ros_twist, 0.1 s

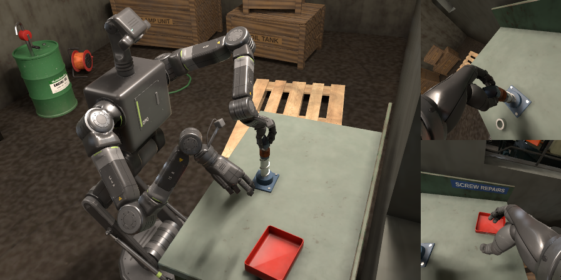R 501 -155 240, 14 38 -91, 94 -34 0, 65, tips 15 7 124, 23 87 126, 6 87 125, -10 40 66, -21 39 60. L 481 125 198, 0 0 -100, -32 -95 0, 28, tips 14 -25 125, 23 -68 125, 7 -68 126, -10 -43 56, -22 -42 51. Base. Camera 869 -956 1072, -40 70 -59, 89 44 -8

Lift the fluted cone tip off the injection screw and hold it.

right_twist: {linear: {x: 0.000, y: 0.000, z: 0.000}, angular: {x: 0.00, y: 0.00, z: 0.00}}
right_gripper: {position: 0.066}
right_thumb: {thumb_x: 0.000, thumb_y: 0.000, thumb_z: 0.000}
right_index: {index_x: 0.000, index_y: 0.000, index_z: 0.000}
right_middle: {middle_x: 0.000, middle_y: 0.000, middle_z: 0.000}
right_ring: {ring_x: 0.000, ring_y: 0.000, ring_z: 0.000}
right_little: {little_x: 0.000, little_y: 0.000, little_z: 0.000}
left_twist: {linear: {x: 0.003, y: 0.002, z: 0.014}, angular: {x: -0.01, y: -0.01, z: 0.16}}
left_gripper: {position: 0.014}
left_thumb: {thumb_x: 0.000, thumb_y: 0.000, thumb_z: 0.000}
left_index: {index_x: 0.000, index_y: 0.000, index_z: 0.000}
left_middle: {middle_x: 0.000, middle_y: 0.000, middle_z: 0.000}
left_ring: {ring_x: 0.000, ring_y: 0.000, ring_z: 0.000}
left_little: {little_x: 0.000, little_y: 0.000, little_z: 0.000}
cmd_vel: {linear: {x: 0.000, y: 0.000}, angular: {z: 0.00}}
